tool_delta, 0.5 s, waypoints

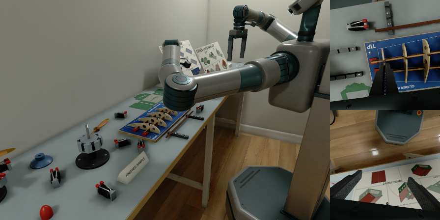R 437 245 1346, 0 100 0, -75 0 -66, 128. L 28 386 973, 1 100 0, -48 0 -88, 3. Base. Camera 433, -1 40 92, 100 2 0

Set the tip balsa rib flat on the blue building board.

R500500500500500500500 L499502502500500500497 B500500500
